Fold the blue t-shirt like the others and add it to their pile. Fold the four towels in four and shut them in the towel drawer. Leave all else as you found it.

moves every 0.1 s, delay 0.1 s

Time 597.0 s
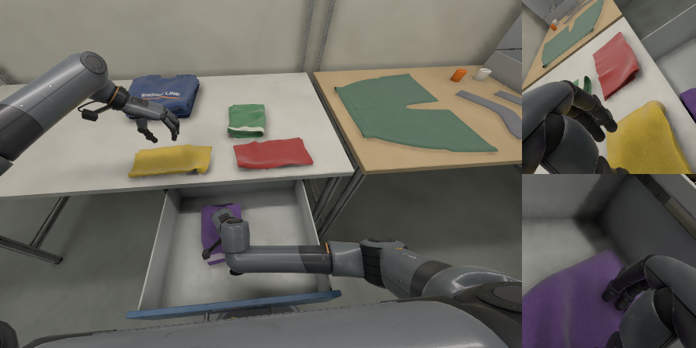C553 R466673318498600503449497586057t517510624i527583625m506584624r484584621e567614277 L423605368504600501403504474042t517482624i526424625m506424625r485424621e386558277 E495552

R493502503
R490502503
R488502504t500499499
R487502504
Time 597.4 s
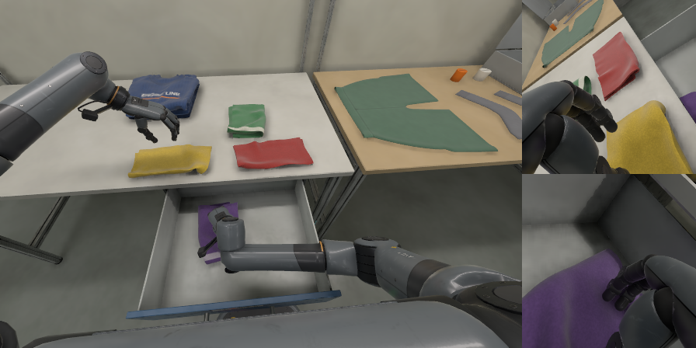C553 R462673320499600503449497586058t516509624i527584624m506584624r484584621e562614278 L424605368504600501403504474042t517482624i526424625m506424625r485424621e386558277 E495552

R487502505
R486502505t501500500
R486501505
R486502505
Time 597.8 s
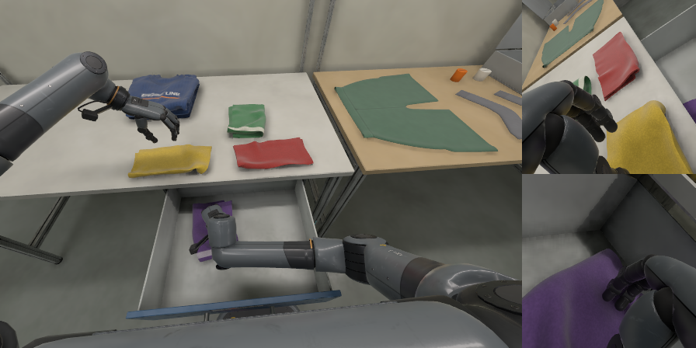C553 R456673322499600503449497586058t516509623i527584624m506584624r484584621e556613280 L424605368504600501403504474042t517482624i526424625m506424625r485424621e386558277 E495552

R486502505t501501501
R487501504
R488502504
R489502504
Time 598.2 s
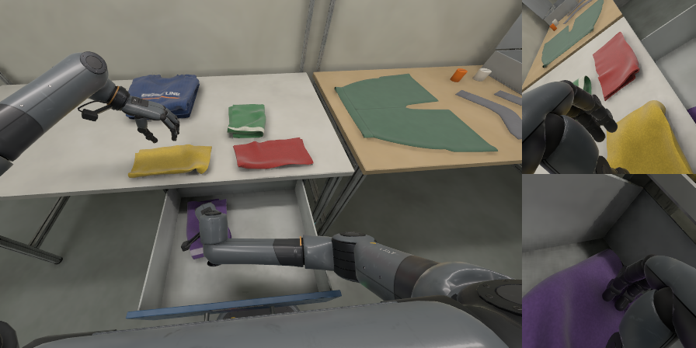C553 R450673324499600503449497586057t517510624i527584624m506584624r484584621e550613280 L423605368504600501403504474042t517482624i526424625m506424625r485424621e386558277 E495552

R492502503t501501500
R494502502
Ri500500501
hold
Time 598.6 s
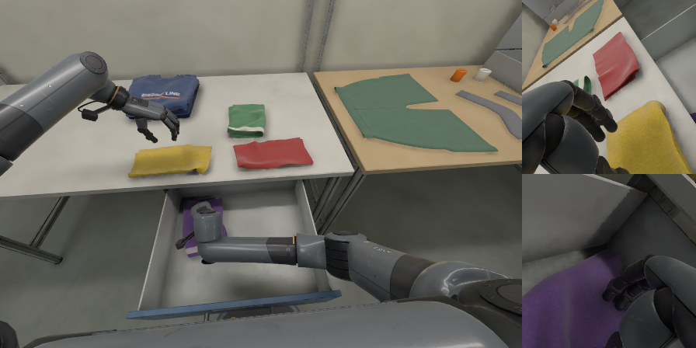C553 R447673325499600503449496586057t517510624i527584625m506584624r484584621e547612281 L423605368504600501403504474042t517482624i526424625m506424625r485424621e386558277 E495552

Rm500501501
hold
R500499500t500497500i500504500m500504501r500503500
R501494499i500504499m500505500
R502488499499501500500t500496500i500504499r500503500
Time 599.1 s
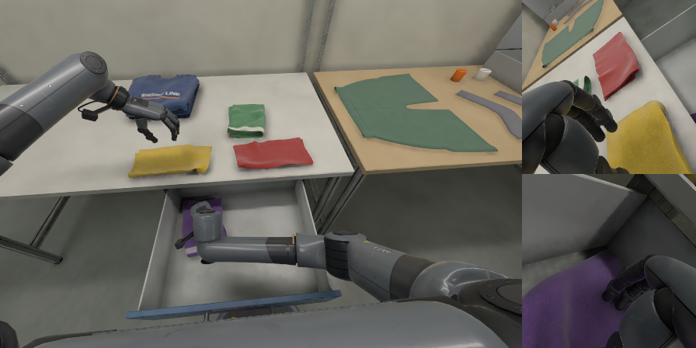C553 R447672324499600503449497586060t517509624i527586625m506586625r484586621e548612281 L424605368504600501403504474042t517482624i526424625m506424625r485424621e386558277 E495552

R503478498t500498500
R505469497500502500500i500499500m500500499
R508465498501503500500i500499500m500498500r500499500
R511463499501503500500m500498500e511497505
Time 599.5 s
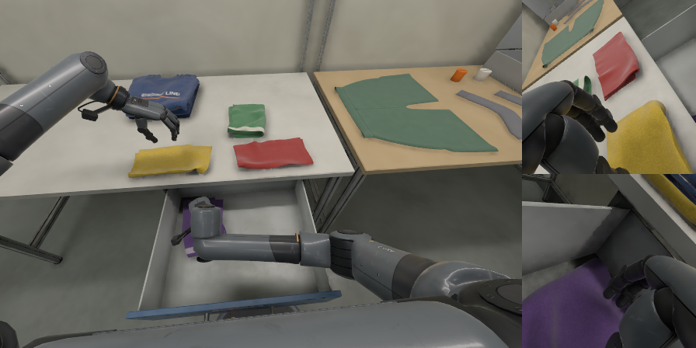C553 R449660323498600503452496588064t517507624i527587625m506588624r484587621e551612281 L424605368504600501403504474042t517482624i526424625m506424625r485424621e386558277 E495552

R517463500501504500500e515497506
R523464502501505501500t500501500
R526466502501504501500
R528467503501504500500
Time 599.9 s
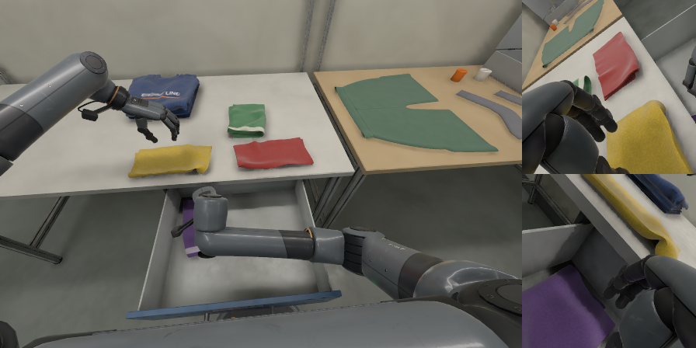C553 R458644324497600505457494590063t517507624i527586625m506586625r484586621e558611282 L424605368504600501403504474042t517482624i526424625m506424625r485424621e386558277 E495552

R527468504501505500500
R524469506501506500500
R523468512501506499500e509494507
R524467518501506499500e508491510
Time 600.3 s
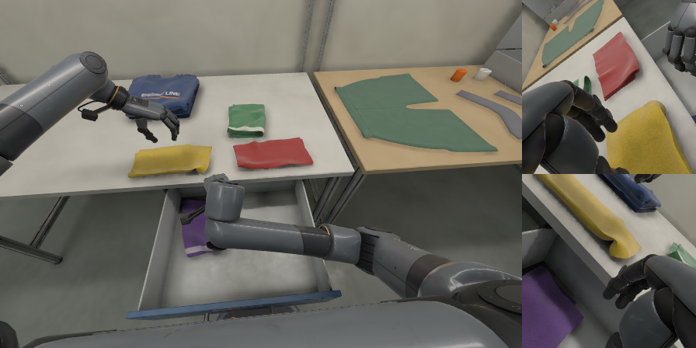C553 R469630327497600507465492593062t517507624i527586625m506586625r484586621e564610284 L424605368504600501403504474042t517482624i526424625m506424625r485424621e386558277 E495552

R523469524501506500500e506491510
R521472529501506500500e504491511
R519476531501507500500
R516481532501507500500
